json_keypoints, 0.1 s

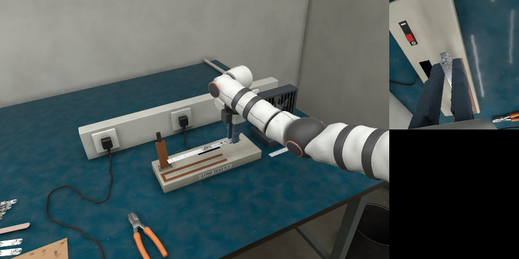R 507 -464 114, 5 -4 -100, -80 59 -6, 17. Camera 232 224 637, 44 -71 -55, -87 -48 -7
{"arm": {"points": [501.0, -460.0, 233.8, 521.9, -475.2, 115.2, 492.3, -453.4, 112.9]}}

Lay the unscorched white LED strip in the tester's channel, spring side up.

{"arm": {"points": [510.8, -453.8, 236.5, 529.4, -467.9, 117.9, 505.7, -449.9, 115.8]}}
